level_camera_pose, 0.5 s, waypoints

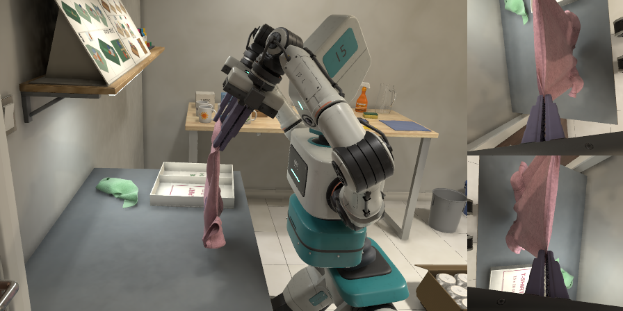R -27 276 1099, -47 87 -14, -88 -47 2, 4. L -16 277 873, -48 87 10, 88 47 10, 3. Base. Camera 632, 2 33 94, 100 -5 0
R493569525453587486412453502004 L496569468452587510588547510003 B500500500

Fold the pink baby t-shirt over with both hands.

R496563525451586485413451502004 L498563468449586509586550511004
